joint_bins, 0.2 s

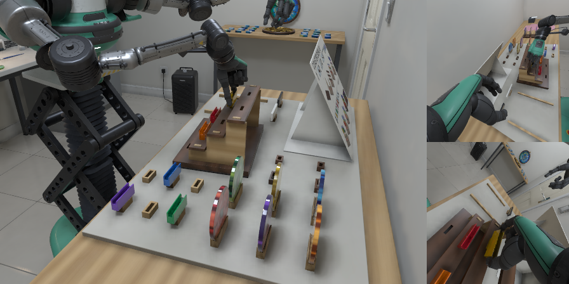R joints 70 16 -65 76 85 -68 -58, 522 76 152, 21 5 -98, -24 97 0, 43, tips 15 7 124, 15 86 125, 6 45 63, -10 42 56, -22 42 51. L joints 64 60 -21 65 97 -101 -26, 501 429 315, -22 -31 -92, -82 57 0, 40, tips 15 -19 125, 23 -74 125, 6 -74 125, -10 -40 66, -22 -39 59. Torso joints 287. Base. Camera 929 -804 501, -42 78 -46, 88 47 1

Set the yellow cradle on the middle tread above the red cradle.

127 128 128 127 127 129 127 74 128 128 128 128 128 128 128 128 128 128 128 128 128 128 128 128 128 128 128 128 128 128 107 128 128 128 128 128 128 128 128 128 128 128 128 128 128 128 128 128 128 128
